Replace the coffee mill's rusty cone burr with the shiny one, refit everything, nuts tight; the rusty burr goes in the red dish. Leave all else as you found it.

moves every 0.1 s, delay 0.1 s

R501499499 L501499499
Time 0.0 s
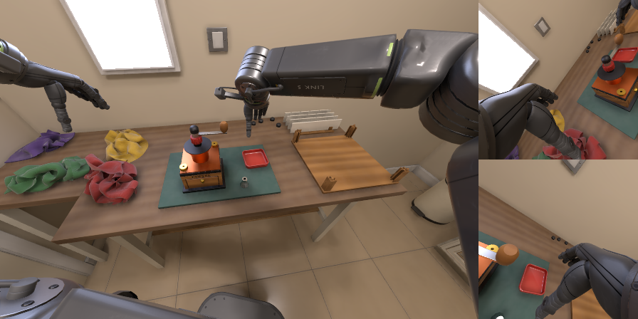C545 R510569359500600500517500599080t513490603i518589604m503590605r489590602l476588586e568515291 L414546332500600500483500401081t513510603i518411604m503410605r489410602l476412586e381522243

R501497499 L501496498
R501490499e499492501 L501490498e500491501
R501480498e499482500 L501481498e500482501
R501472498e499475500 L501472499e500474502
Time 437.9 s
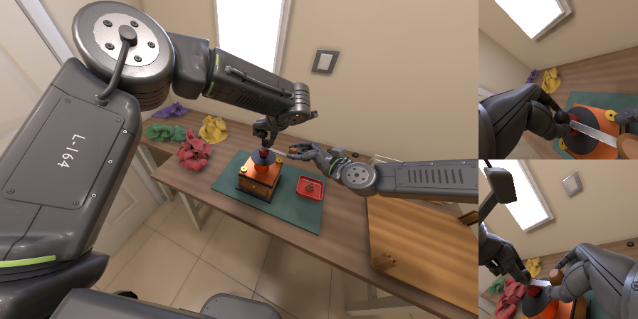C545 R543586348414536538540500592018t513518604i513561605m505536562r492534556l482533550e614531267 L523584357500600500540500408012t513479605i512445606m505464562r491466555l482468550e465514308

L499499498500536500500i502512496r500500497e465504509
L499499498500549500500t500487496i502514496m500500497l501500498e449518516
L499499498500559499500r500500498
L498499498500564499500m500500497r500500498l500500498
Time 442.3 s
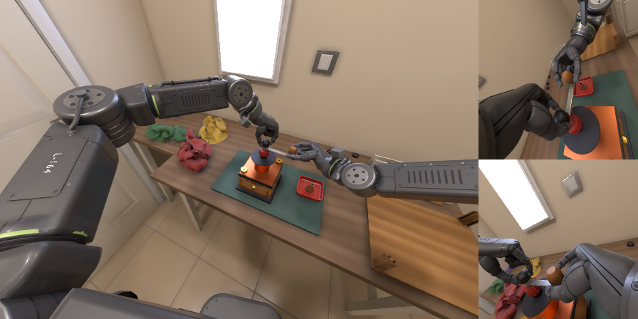C545 R543587348415536538540500592018t513518604i513561605m505536562r492534556l482533550e615531267 L523585356500600500402500480011t514477604i513444605m506463553r492466548l482466544e434540317

hold
hold
hold
L499499499500499500500t500495499i501506499
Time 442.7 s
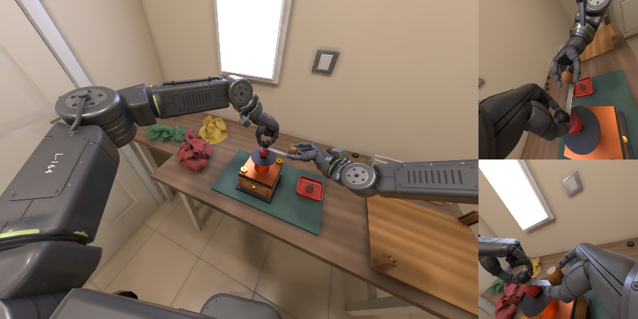C545 R543587348415536538540500592018t513518604i513561605m505536562r492534556l482533550e615531267 L523585356500600500402500480011t513477604i513444605m506462553r491465547l482465543e434540317

L499499499500496500500t501500500i500499500e501495499
L499500499500489500500t500501500e500490498
L499500499500479500500t500502500i500499500
L500500499500463500500t500502500i500498500
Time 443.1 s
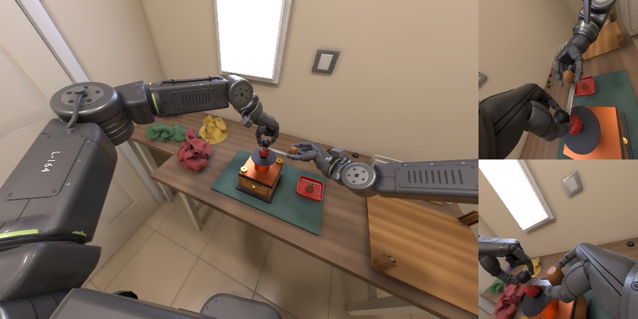C545 R543587348414536537540500592018t513518604i513561605m505536562r492534556l482533550e615531267 L523585356500600500405500469014t514479604i513442605m506462553r491465547l482465543e434536316

L500499499500448500500t500503500i500497500
L501499499500438500500t500505500i500495500m500501503r500500502l500501503e525455488
L501498500500433499500t499504500m500502506r500501503
L500498501501431499500m500502506r501502504l500502505
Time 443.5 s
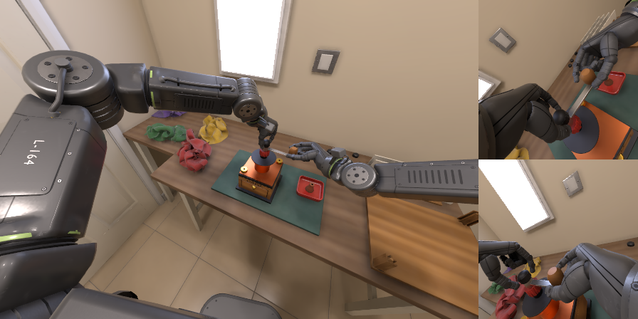C545 R543586348415536538540500592018t513518604i513561605m505536562r492534556l482533550e615531267 L523585356500600499444499417020t513483604i513438605m506463556r491465549l482466545e440523313

L500498501502431500500m499500505r500501505e554479492
L499498501502435500500m499500504r500500504l500500502
L499499500501443501500t500497500i500503500r500499504l501500503e554492492
L499499499500457501500t500495500i500505500m500500502l501500502e545493490
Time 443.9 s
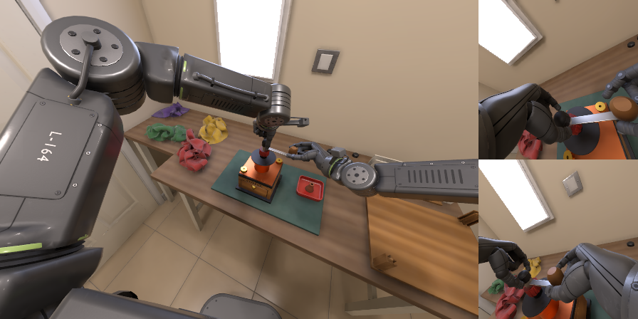C545 R543586348414536538540500592018t513518604i513561605m505536562r492534556l482533550e614531267 L523584357501600500517500402020t513484604i513437606m505464562r492466554l482467549e457517311

L499499498500472501500i500505500r500500501e534492489
L499499498500485500500t500496500i500506500
L498499499t500497500i500506500
L498500499500499500500t500496500i500506500
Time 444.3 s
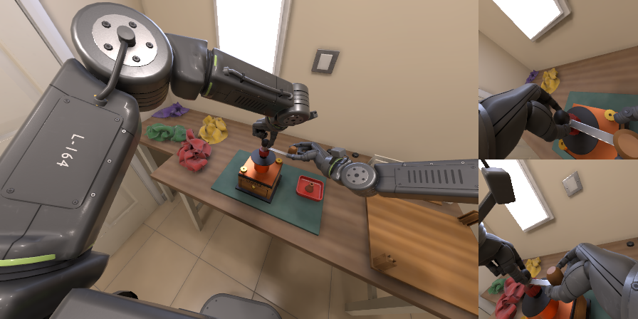C545 R543586348414536538540500592018t513518604i513561605m505536562r492534556l482533550e614531267 L523584357500600500542500409013t513479604i513443606m505464562r492466555l482467550e465515308

L498500499500502500500t500498500i500504499
L499500499500510500500t501493498i501507497m500500498r500500499l500500499
L499500499500521500500t501488497i502511496m500500497r500500497l500500498
L499500498500536500500l501500498
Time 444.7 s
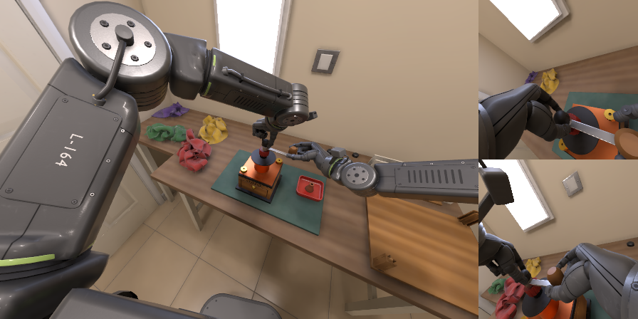C545 R543586348414536538540500592018t513518604i513561605m505536562r492534556l482533550e614531267 L523584357500600500532500405011t513478604i513445605m505464561r492466554l482467549e463514308

L499499498500549500500t500488497i501511497m500500497l501500498e450517515
L499499498500559500500i501511497m500500497r500500498l501500498
L498499498500564500500r500500498l500500498
L498499498500566499500m500500497r500500498l500500498
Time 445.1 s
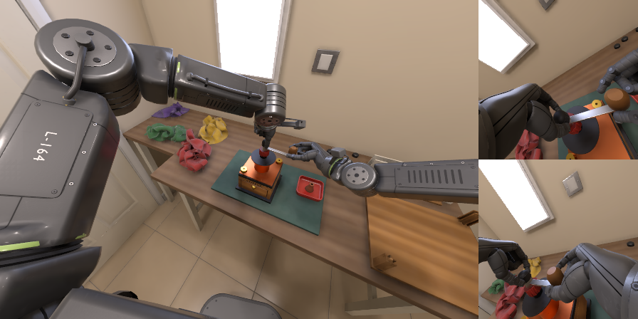C545 R543586348415536537540500592018t513518604i513561605m505536562r492534556l482533550e615531267 L523584356499600499469499405011t513478604i513445605m505464557r492466551l483467546e446520313

L498499498500565499500
L498499499501562498500m500500498r500500498l500500498
L498499499501557498500i502512497m500500498r500500498
L499499499500546498500e494534508
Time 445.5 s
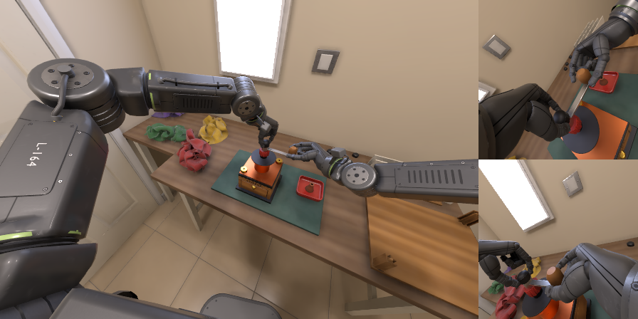C545 R543586348415536538540500592018t513518604i513561605m505536562r492534556l482533550e615531267 L523584356499600500413499451011t513478604i512445605m505464555r492466549l482467544e434532316

L499499499500534499500t500492498i502509498l500499499
L500499498500519499500t500497499i501503499m500500501l500499500
L500499498500506500500t500501500i500499500r500500501l500500501
L499499499500492500500t500501500
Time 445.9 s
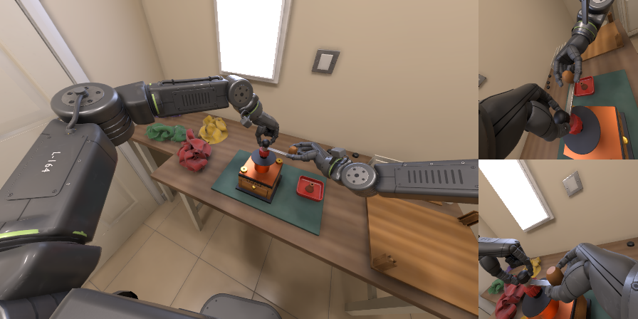C545 R543587348415536538540500592018t513518604i513561605m505536562r492534556l482533550e614531267 L523584356500600500402500478012t514478604i513443605m505464555r492467549l482466544e434538317

L499500499500480500500t500502500i500499500
L499500499500463500500t500503500i500498500e503470493
L500499499500448500500t500505500i500494500m500500501r500500501l500500501
L501499499500438500500t499504500m500500504r500500503l500500502
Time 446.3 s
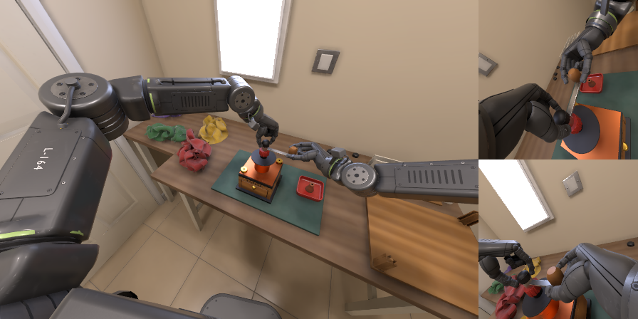C545 R543587348415536537540500592018t513518604i513561605m505536562r492534556l482533550e615531267 L523585356499600500417499444017t514482604i513440606m505463555r492467550l482467545e435530315

L501498500500433499500m500500505l500500503e537461489
L500498501501430499500m500500505r500500503
L499498502502431500500m500500504r500499503l500500502
L499498501502435500500r500500502e555489494
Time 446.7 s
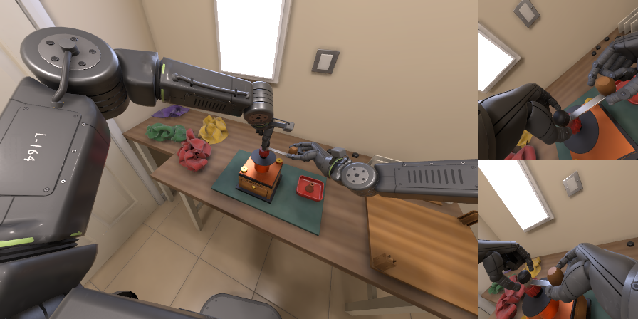C545 R543586348414536538540500592018t513518604i513561605m505536562r492534556l482533550e614531267 L523584357500600499482499402021t513484604i513437606m505464561r492466554l482467548e448518312

L499499500501443501500t500497500i500504500r500500502l501500502e553493492
L499499499501458501500t500496500i500506500
L499499498500472501500t500496500i500506500e532496492
Lt500496501i500506500
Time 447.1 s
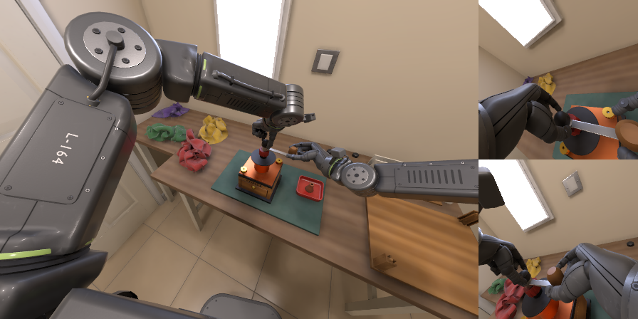C545 R543587348414536538540500592018t513518604i513561605m505536562r492534556l482533550e614531267 L523584357500600500537500407016t513481604i513442606m505464562r492466556l482467550e463516310

L499499499500494500500t500497500i500506500e512494494
Lt500499500i500506500
L499500499500502500500t500496499i500504499
L499500499500510500500t500491498i501508497m500500498r500500498l500500499
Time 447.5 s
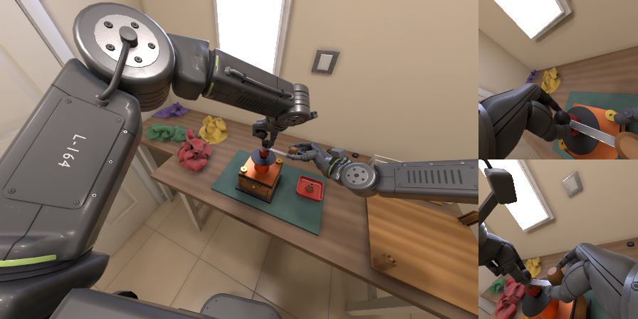C545 R543587348414536538540500592018t513518604i513561605m505536562r492534556l482533550e614531267 L523585357500600500541500409013t513480605i513445606m505464562r492466556l483467550e466515308

L499500499500521500500t501486497i502512496m500500497l500500498
L499499498500536500500r500500497e466504508
L499499498500549500500t501487497m500500497l500500498e449518515
L499499498500558499500i502512496m500500497r500500498l500500498
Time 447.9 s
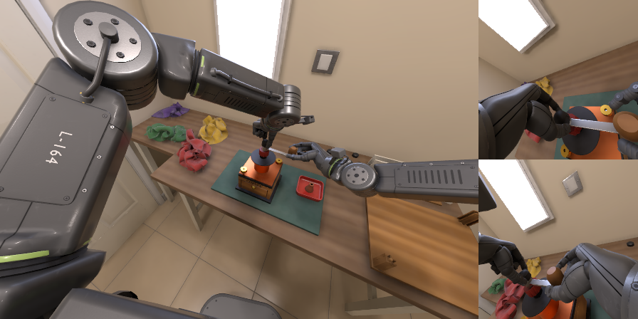C545 R543587348414536538540500592018t513518604i513561605m505536562r492534556l482533550e614531267 L523585357499600500506500400011t513478604i513445605m505464559r492466553l482467548e456516310

L498499498500563499500i502513496r500500498
L498499498500565499500t500488497m500500497r500500498l500500498
L498499497500566499500
L498499498501563499500m500500498r500500498l500499498
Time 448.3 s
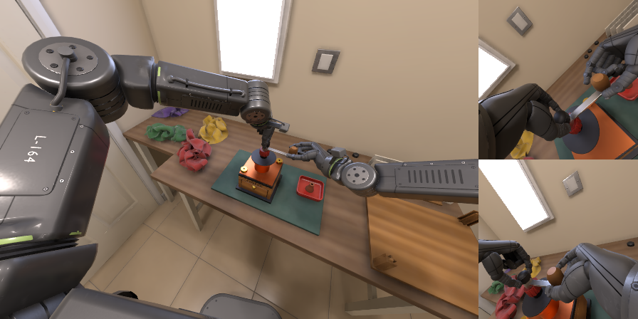C545 R543586348415536537540500592018t513518604i513561605m505536562r492534556l482533550e615531267 L523584356499600499435499424011t514478605i513446605m506463555r492467551l482467545e438525314

L498499499501557499500
L499499499500546498500t499488497m500499498r500499498l500499498e496534509
L499499499500534498500
L499499498500520499500
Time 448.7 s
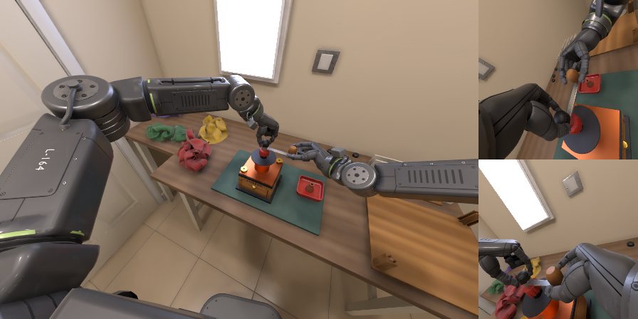C545 R543586348415536538540500592018t513518604i513561605m505536562r492534556l482533550e615531267 L523584356500600500404500472012t514478605i513446605m506463553r492466548l482466543e434537317

hold
Rt500501501 L500499498500503500500r499499499l500499499
hold
hold
